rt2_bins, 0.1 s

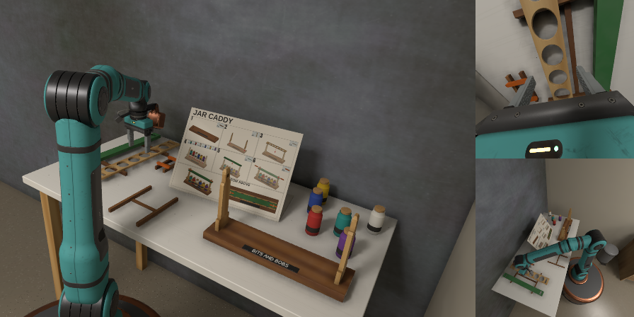R 554 299 69, -1 -2 -100, 3 100 -2, 80. Camera -428 -718 735, 78 45 -44, 54 -84 10

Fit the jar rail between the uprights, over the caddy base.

0 128 128 128 128 128 128 69
